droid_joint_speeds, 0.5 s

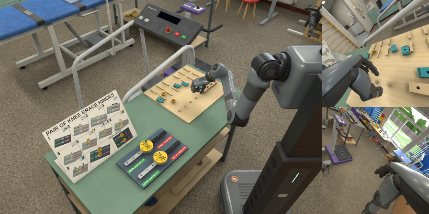R joints 86 79 -53 120 -102 99 -102, 472 -154 475, 0 -1 -100, 94 -34 0, 96, tips 17 -13 122, 29 106 123, 6 107 125, -18 107 121. L joints -11 13 -2 107 -26 -92 85, 408 432 79, 0 2 -100, -9 -100 -2, 18, tips 17 -23 123, 26 -70 125, 6 -44 75, -13 -41 66. Torso joints 770. Base. Camera -823 680 1142, 72 -1 -70, -1 -100 0

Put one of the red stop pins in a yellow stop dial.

[0.00, 0.00, 0.00, 0.01, 0.00, 0.00, 0.01, 0.00, 0.000, 0.000, 0.000, 0.000, 0.000, 0.000, 0.000, 0.000, 0.000, 0.000, 0.000, 0.000, 0.55, -0.02, -0.34, -0.55, 0.03, -0.17, 0.35, 0.82, 0.000, 0.000, 0.000, 0.000, 0.000, 0.000, 0.000, 0.000, 0.000, 0.000, 0.000, 0.000, 0.002, 0.000, 0.000, 0.000]
